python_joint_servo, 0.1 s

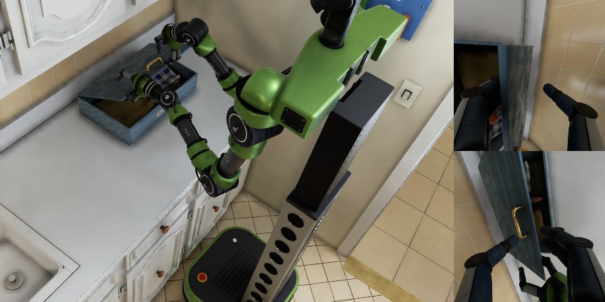R joints -20 25 111 159 82 17, 644 -72 327, 30 -2 -95, -95 7 -30, 33, tips 0 -25 145, 12 24 146, -12 25 146. L joints -19 7 99 -64 -24 -120, 700 92 234, 81 3 -59, 59 3 81, 45, tips 0 32 146, 12 -30 147, -12 -30 147. Torso joints 757. Base. Camera -265 1050 1539, 28 -58 -77, -79 -59 15
right.servo_j([-0.354, 0.437, 1.942, 2.783, 1.428, 0.293])
right.gripper.move(0.033)
right.move_thumb(0.000, -0.025, 0.145)
right.move_index(0.012, 0.024, 0.146)
right.move_middle(-0.012, 0.025, 0.146)
left.servo_j([-0.334, 0.115, 1.727, -1.113, -0.422, -2.093])
left.gripper.move(0.045)
left.move_thumb(0.000, 0.032, 0.146)
left.move_index(0.012, -0.030, 0.147)
left.move_middle(-0.012, -0.030, 0.147)
torso.move(0.757)
base.move(0.000, 0.000, 0.000)

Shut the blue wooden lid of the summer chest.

right.servo_j([-0.323, 0.526, 1.809, 2.823, 1.475, 0.299])
right.gripper.move(0.030)
right.move_thumb(0.000, -0.023, 0.145)
right.move_index(0.012, 0.022, 0.146)
right.move_middle(-0.012, 0.023, 0.146)
left.servo_j([-0.335, 0.115, 1.728, -1.112, -0.423, -2.094])
left.gripper.move(0.043)
left.move_index(0.012, -0.029, 0.146)
left.move_middle(-0.012, -0.029, 0.147)
